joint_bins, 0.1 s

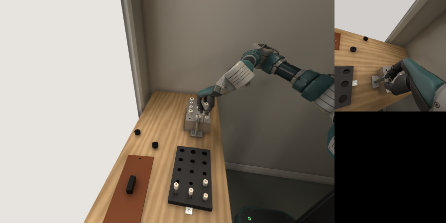R joints 108 52 -96 119 -113 100 -80, 513 -195 1027, -1 0 -100, 78 -62 0, 8, tips 15 33 124, 24 54 125, 5 58 125, -10 43 56, -22 42 51. Torso joints 640. Base. Camera 583 391 1439, 13 -80 -59, -99 -15 -1

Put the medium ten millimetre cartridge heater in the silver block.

129 140 128 128 126 128 120 0 128 128 128 128 128 128 128 128 128 128 128 128 128 128 128 128 128 128 128
